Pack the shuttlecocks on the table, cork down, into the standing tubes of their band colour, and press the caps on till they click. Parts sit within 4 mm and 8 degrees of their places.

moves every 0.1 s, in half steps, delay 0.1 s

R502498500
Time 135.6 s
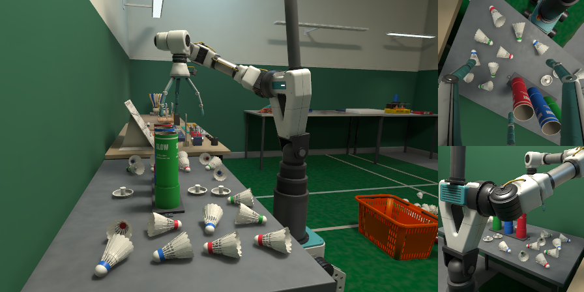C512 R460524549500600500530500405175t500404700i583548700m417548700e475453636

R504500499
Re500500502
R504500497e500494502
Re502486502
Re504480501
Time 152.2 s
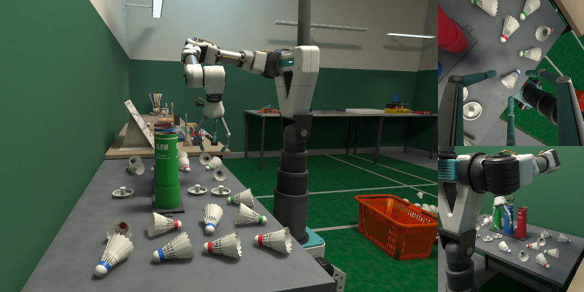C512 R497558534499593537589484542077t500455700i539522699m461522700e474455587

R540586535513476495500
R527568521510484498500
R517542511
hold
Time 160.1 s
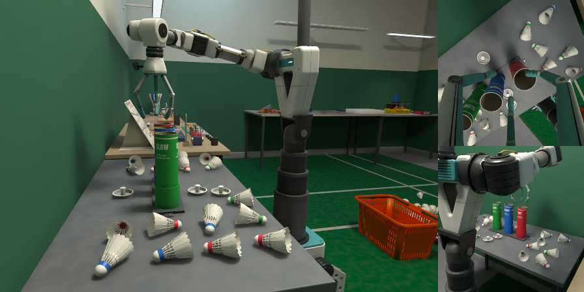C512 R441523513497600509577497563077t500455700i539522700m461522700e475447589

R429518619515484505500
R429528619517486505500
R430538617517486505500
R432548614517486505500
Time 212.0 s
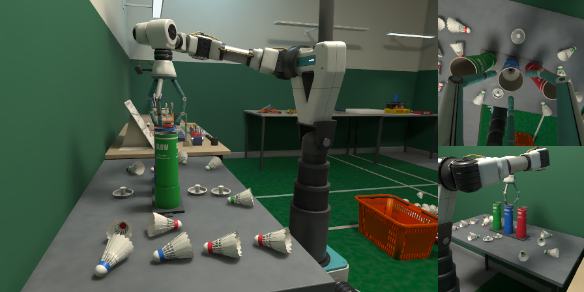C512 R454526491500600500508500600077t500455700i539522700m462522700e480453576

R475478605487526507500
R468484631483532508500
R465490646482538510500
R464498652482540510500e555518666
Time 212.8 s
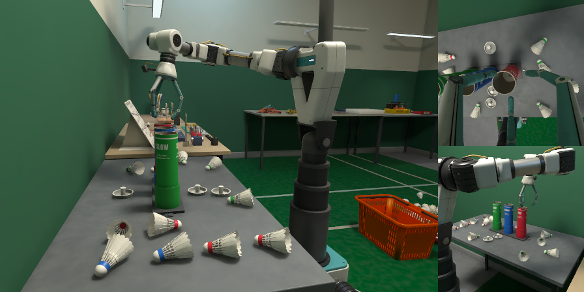C512 R444526529488598485540519590078t500455700i539523700m461522700e492456616

R475600614482538510500
R480614600482540510500
R482626590482540512500
R484632581482540512500
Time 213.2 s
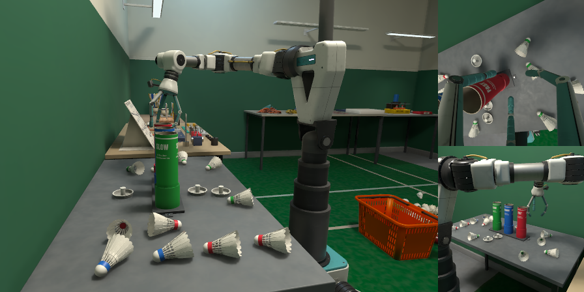C512 R439541546479595478557530577078t500455700i539523700m461522700e503464633

R488632570482538512500
R492628559482534510500
R495616544486528509500
R498598529489522506500
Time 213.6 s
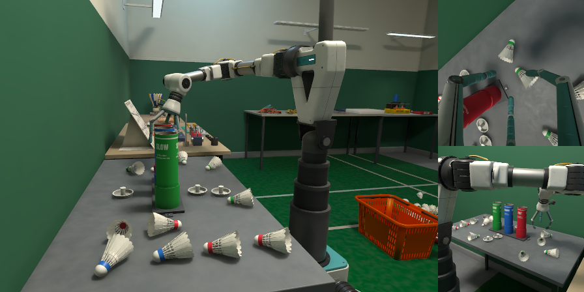C512 R436562557469592475568540561078t500455700i539523700m461522700e511472642

R499566516
hold
R502512502
hold
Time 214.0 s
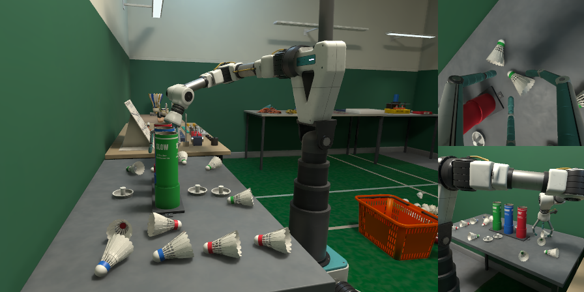C512 R435572560465590474572544554078t500455700i539523700m461522700e513476644

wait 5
R502496498
hold
hold
R504526497t500502500i498499500m502499500e493502495
R505554497500502500500t500506499i492496499m508496499
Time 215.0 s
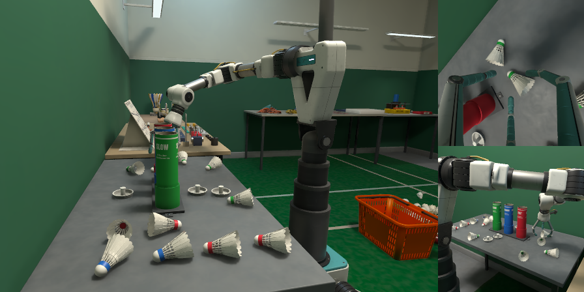C512 R435572560465590474572544554078t500455700i539523700m461522700e513476643

R505570497t500502500i498499500m502499500
R504568499t500503500i496498500m504498500
R504550499t500499500i502501500m498501500
R504534499
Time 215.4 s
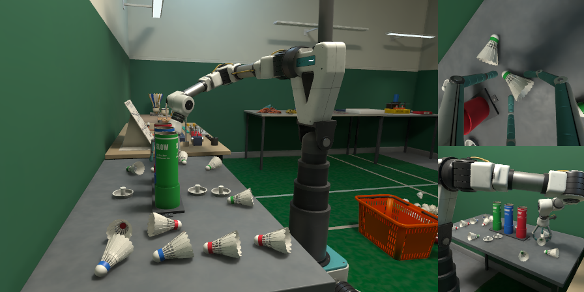C512 R435582559465590474572544553068t500459700i535520700m466520699e511478642

Rm498501500
hold
hold
hold
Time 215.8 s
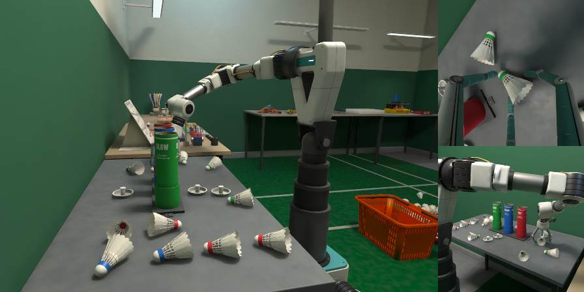C512 R435586560465590474572544553071t500458699i536521699m464521699e510479641

Rt500503500i498499500m502499500
Rt500508500i493496500m507496500
Rt500512500i490494500m510494500
Rt500512500i490494500m510494500
Rt500512500i490494500m510494500
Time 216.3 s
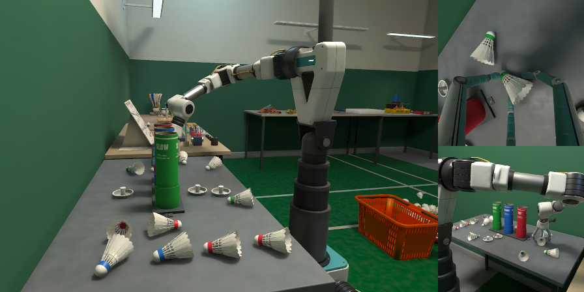C512 R435586560465590474572544553053t500468699i529517699m472516699e510479641

Rt500511500i490494500m510494500
Rt500499500i495497500m505497500
Rt500501499i496498498m504498498
R502498500t500503499i496499498m504499498
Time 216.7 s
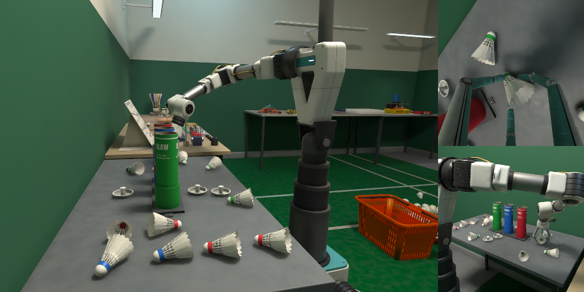C512 R435586559465590474572544553035t500475699i521511700m479511700e510479641

R502484498t500508499i495497498m506497498
R504464497t500506499i495497499
R505436495500502498500t500504499i495497499
R504408491501506496500t500503500i496498500m504498500
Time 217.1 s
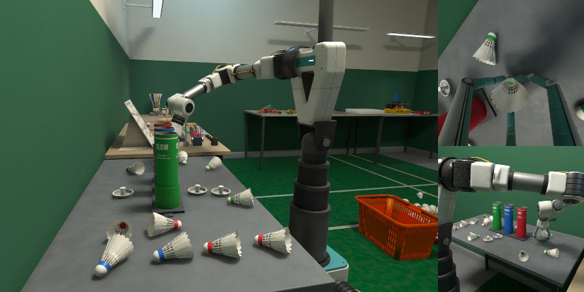C512 R435583559465590474572544553024t500481698i516509698m485509698e510479641

R505382485502512491500t500503500
R505364476503516487500t500503500e493456495
R508354470505520485500t500504499i495497499m505497499
R509350465505522483500
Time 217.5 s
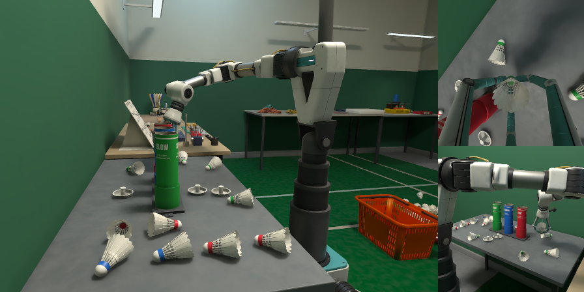C512 R436566558467592477577540549022t500482699i516509699m485509699e512474642

R512350461505522483500
R512352459505522483500
R515352452505522483500
R515354446507522482500e456442448
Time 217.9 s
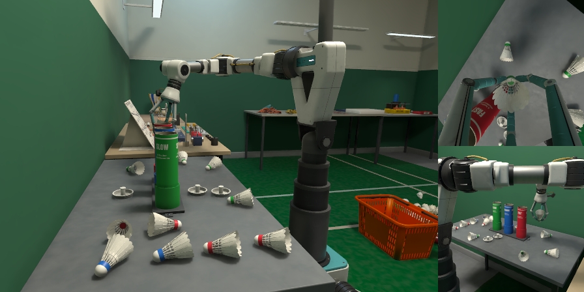C512 R437544552473595482586532540022t500482699i515509699m486508699e508467639

R519362433507522482500
R522370420507522482500
R527386402505522483500
R532400387505522483500
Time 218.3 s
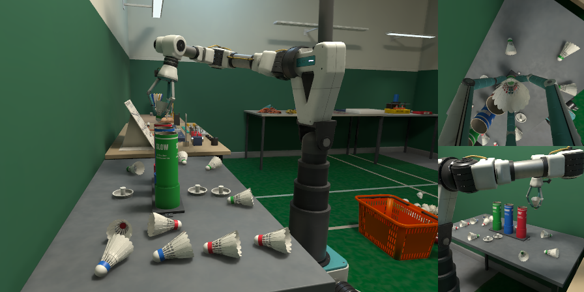C512 R440523542481597488593522530022t500482699i515509699m486508699e500458629

R535420374505522483500
R537440366505522483500e446456378
R538460359505522483500e451462371
R539474355505522483500
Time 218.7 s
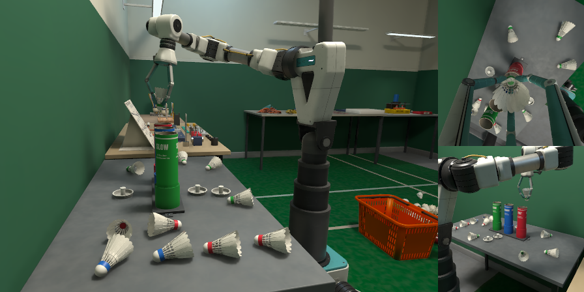C512 R445512524489599492597513519022t500482699i515509699m486508699e491450612

R541488353505522483500
R541500353505522483500
R541508353503522483500
R541516355503522485500
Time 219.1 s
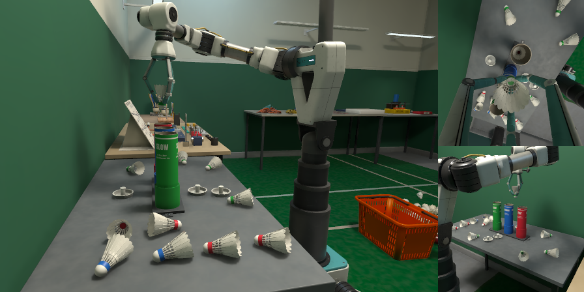C512 R451510502498600495600503508022t500482699i515509699m486508699e484446591

R541522355503522485500
R540528357503522485500
R537538364503522483500
R533546375503520485500
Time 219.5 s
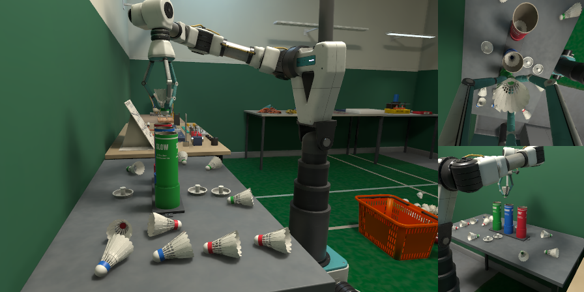C512 R457514480506600497600494496022t500482699i515509699m486508699e481447569

R529556396503518487500
R524558419502514491500
R518556447
R510548469
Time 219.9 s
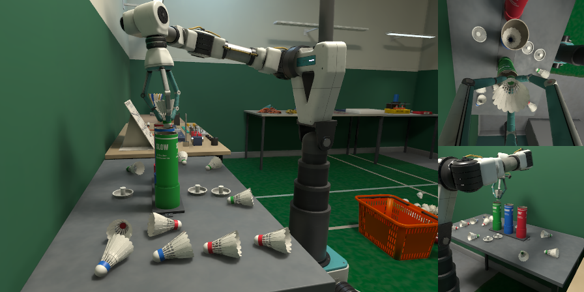C512 R461522464513599498598487487022t500482699i515509699m486508699e482453550

R505532485
R505518493
R504506497
hold
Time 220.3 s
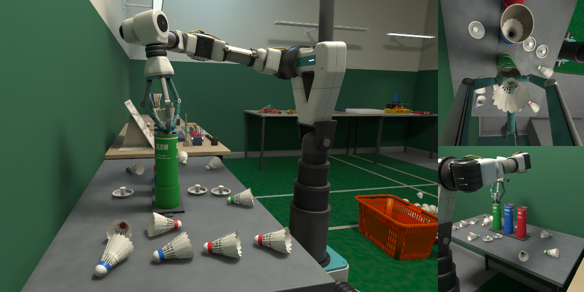C512 R462527461513599498598487486022t500482699i515509699m486508699e482457547

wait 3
R504498499
hold
hold
R504500499501500506500t500502500i496498499m504498499
R504502499503500514500t500501500i499499500m501499500
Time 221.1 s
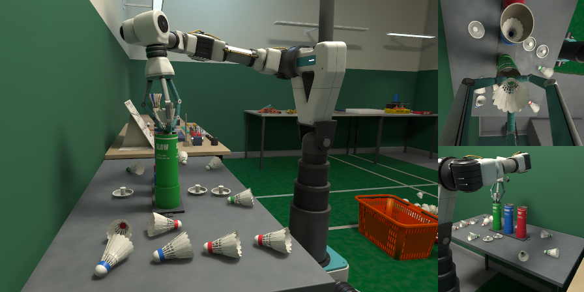C512 R462528461513599498598487486022t500482699i515509699m486508699e482457547

R506504499503500522500t500499500i501500500m499500500
R506504499503500524500t500499500i501501500m499501500e503474505
Rt500498500i502501500m498501500
Rt500497500i502501500m498501500
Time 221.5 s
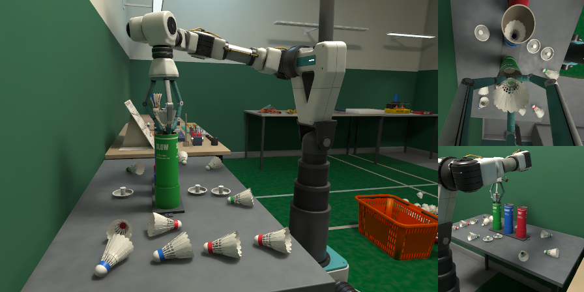C512 R462529461503600499599497486025t500481699i516509699m484509699e482454548

R504500499501500504500t500494500i505503500m494504500
R502498500t500489500i510506500m489506500
Rt500484500i514508500m485509500
R504492499t500482500i516509500m484509500
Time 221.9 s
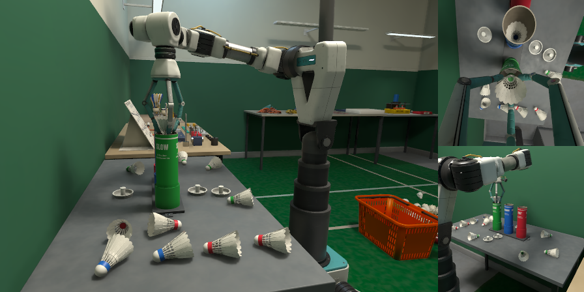C512 R462529461500600500599500486043t500471699i524514699m476514699e483452548

R504482499t500486500i513507500m488507500
R508472500
R533466503501500504500m497502500
R567468507502500510500i501501500
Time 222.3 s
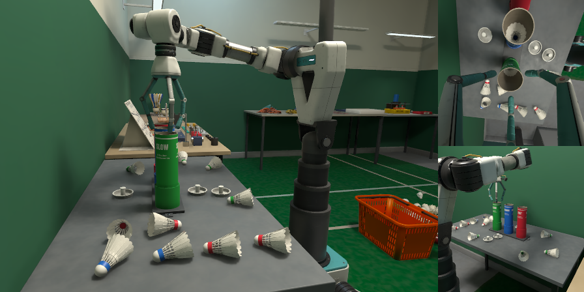C512 R462526461500600500599500486076t500455699i539522699m462522699e483452548

R604484511503498514500
R630502514502498518500
R638532516502498520500
R636558517502498520500
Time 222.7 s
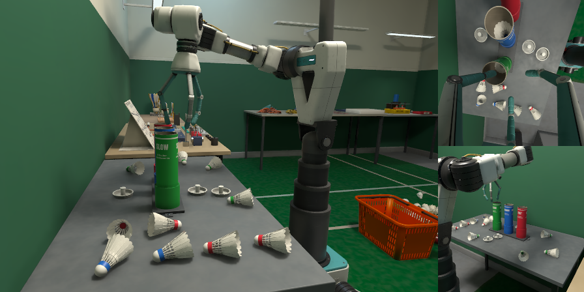C512 R476524463492600501599508486077t500455699i539522699m461522699e483446551

R630580516504498520500
R626594515504498520500
R619602514504498520500e514508440
R615608513502496520500
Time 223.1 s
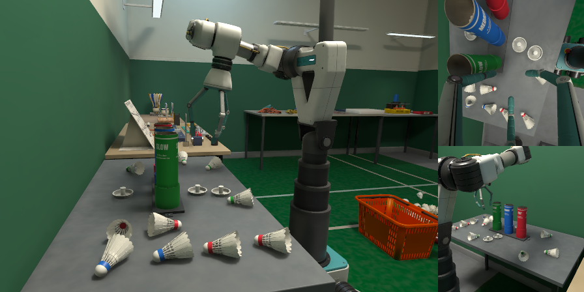C512 R495536465481598502597519487077t500455699i539522699m461522699e485445548

R611612514502496520500
R605614513502496518500
R597614513504498518500
R584612509501498516500
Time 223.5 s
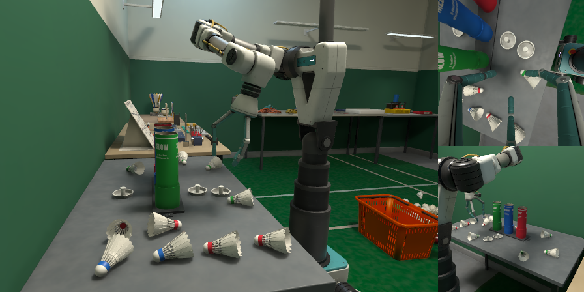C512 R511554467471596503595530490077t500455699i539522699m461522699e488447535

R565602507501498514500
R546588505500498510500
R527560503
R515534501501500504500
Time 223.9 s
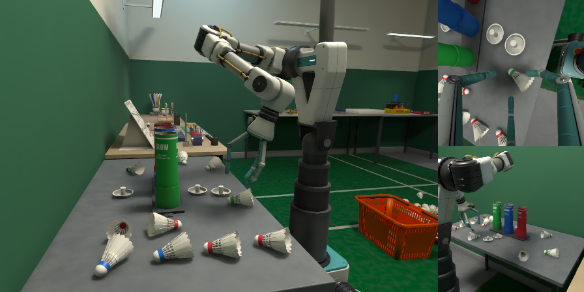C512 R520569468464593504593537491077t500455699i539522699m461522699e493456522

hold
hold
hold
hold
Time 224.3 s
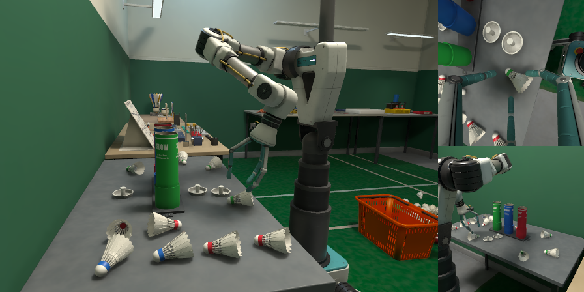C512 R521572469463593504592538491077t500455699i539522699m461522699e494459519

hold
R500528500t500503500i498499500m502499500
R500554500i496498500m504498500
R500572502t500506500i492496500m508496500e500560492
R502568500t500501500i499500500m501499500e494572501
R502552502i501500500e491562508
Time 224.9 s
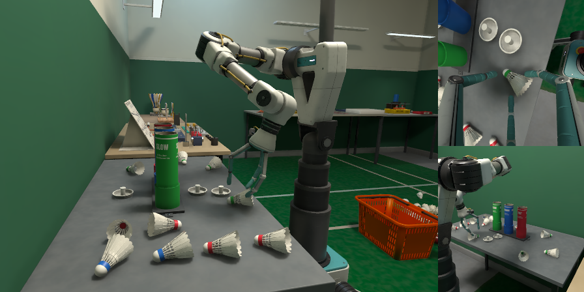C512 R521578469463593504592538491069t500458699i535520699m465520699e494463518

R502536502e493544508
hold
hold
hold
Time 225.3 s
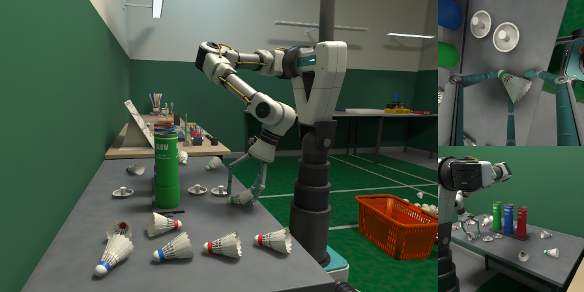C512 R521585469463593504592538491070t500458699i536520699m464521699e493471518

hold
hold
Rt500505500i495498500m505498500
Rt500511500i490495500m509495500
Rt500511500i490494500m510494500
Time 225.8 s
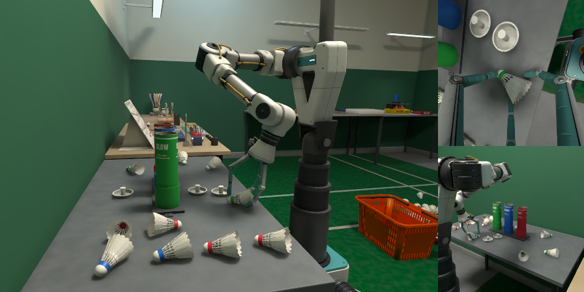C512 R521586469463593504592538491065t500461699i534519699m466520699e493471518

Rt500511500i490494500m510494500
Rt500511500i490494500m510494500
Rt500499500i490494500m510494500
Rt500501500i497499499m503499499
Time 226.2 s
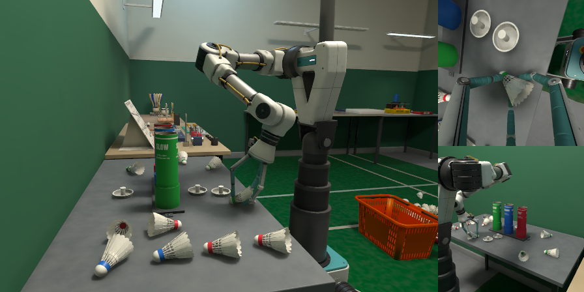C512 R521586469463593504592538491038t500474699i522512700m478513700e493471518

Rt500502499i497500498m503499498
R502492498i500501499
R500474498t500507499i495497499m505497499
R495448497500500498500i495496499m505497499
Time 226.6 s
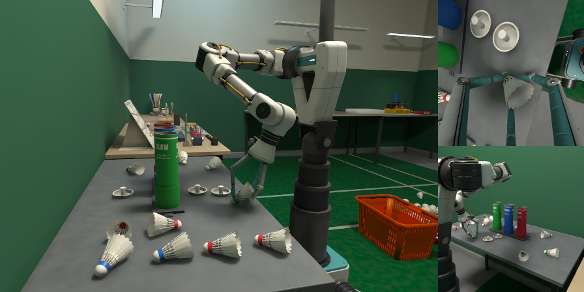C512 R521585469463593504592538491034t500474698i519512698m481511698e493471518

R487420497499500494500i496497499
R473394496500500490500t500504500i497498500m503498500
R456374495499500484500
R441364492500502480500i497498500m503498500
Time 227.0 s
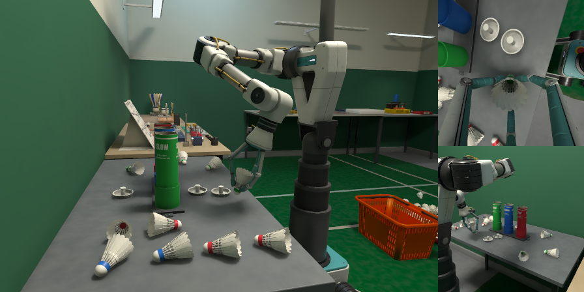C512 R519574468466594503593535491024t500479698i515509698m485509698e491465522

R427360491497500476500t500504499i495497498m504497499e463430608
R416364489497500476500e469444605
R407368487497500476500m504498499e474454599
R401374486497500476500t500504499i496497499
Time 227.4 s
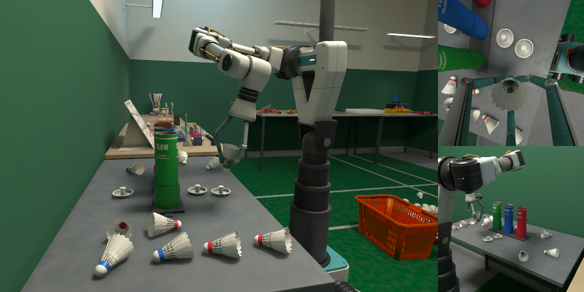C512 R508553467477597502597523490023t500480699i515509698m485508698e485454538

R395378485497500476500m505498499
R390380484497500476500
R388384484497500476500
R387388485497500476500
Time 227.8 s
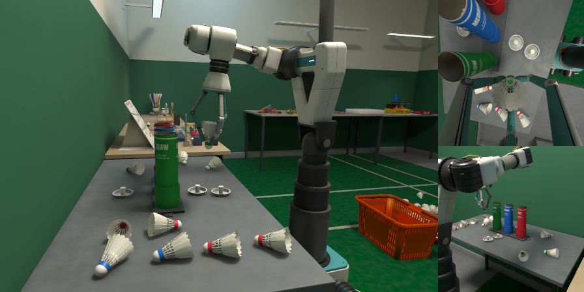C512 R492535465490600501599510489023t500480698i515509698m486509698e483450550

R382392484497500476500
R380410484497500476500
R378440483497500478500
R395484485498500480500
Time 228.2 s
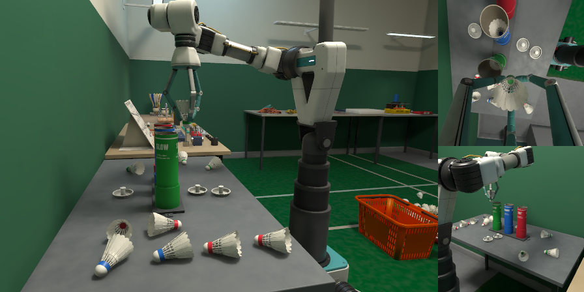C512 R475519463504600500599496489023t500480698i515509698m486509698e483449552

R422530488499500484500
R454556493500500488500
R479564496
R492550500500500498500
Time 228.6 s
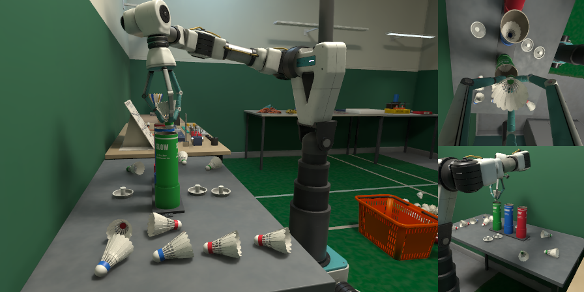C512 R463523461514599499598486489023t500480698i515509698m486509698e483454547

hold
hold
hold
hold
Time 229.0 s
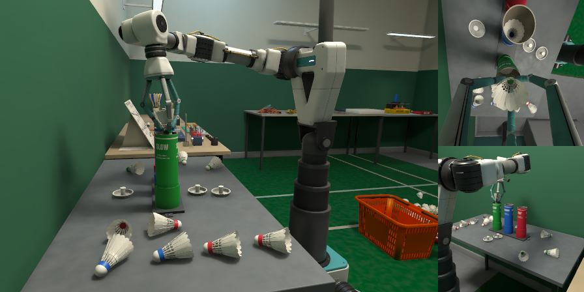C512 R462528461514599499598486490023t500480698i515509698m486509698e482458546

hold
R504500497500500508500t500502499i497499499m502499499
R505502497501500516500t500500501i500500501m500500501
R506502499501500522500t500499500i501500500m499500500
R506504499501500524500t500498500i502501500m499501500
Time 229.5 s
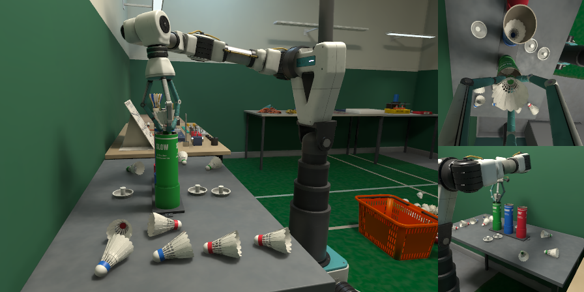C512 R462528461510600499599490490025t500480699i516510699m485509699e482457547

R506502499502500518500t500498499i502501499m498501499
Rt500497500i503501500m497502500
Rt500491500i508505500m490505500
Rt500486501i513507501m486508501
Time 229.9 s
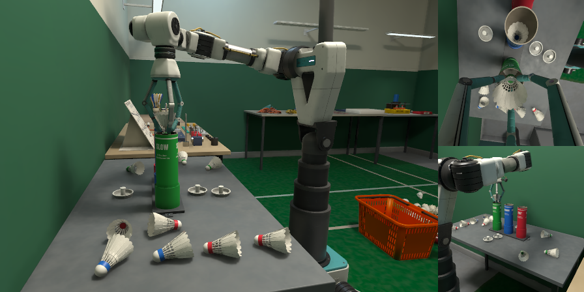C512 R462529461500600500599500489031t500476698i518511698m483511699e482454548

R502496500t500482501i516510501m483509501
R502494500t500485501i515508501m485508501
R502484500
R503474504t500497500
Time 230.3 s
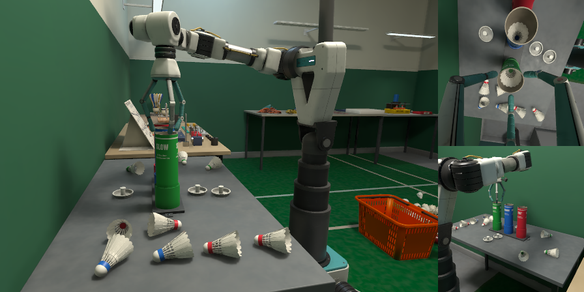C512 R462528461500600500599500489072t500456700i536521700m464521700e482454548

R502468530498500500500
R499468564496502499500
R497472601491502498500
R494474628489504496500
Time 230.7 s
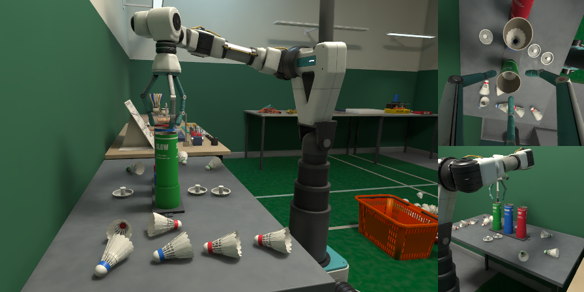C512 R461524466500600499599500489077t500455700i539522700m461522700e482452552

R495478644489504494500e496498666
R497480650489504494500
R497482652489502494500
R497486652489502494500
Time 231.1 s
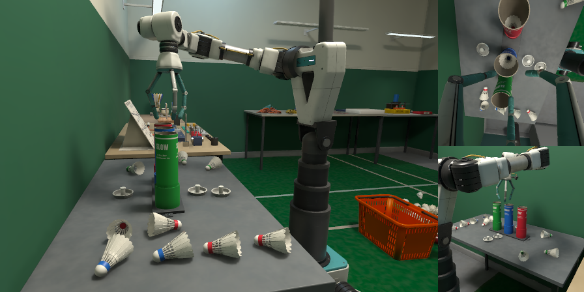C512 R460521488502600492599497487077t500455700i539522700m461522700e481451577

R497494652489504494500
R497502652489504494500
R497512652489504494500
R497522652489504494500
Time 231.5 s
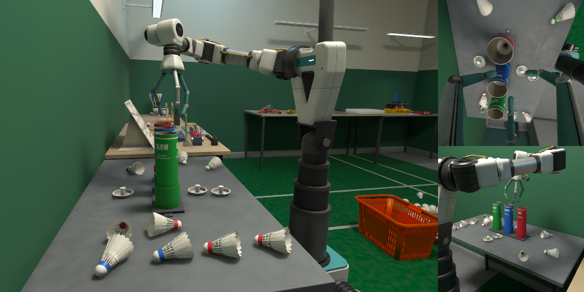C512 R460520511505599485599493486077t500455700i539522700m461522700e486455602

R495532650489504494500e572536638
R496540648489504496500e578536629
R495548644489502496500
R497556642491502496500
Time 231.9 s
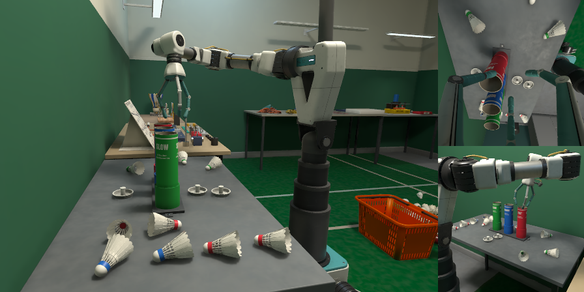C512 R459525534507597478598490484077t500455700i539522700m461522700e496460624

R496564638489504494500
R497572633489504494500
R497576631489504496500
R496582629489504496500
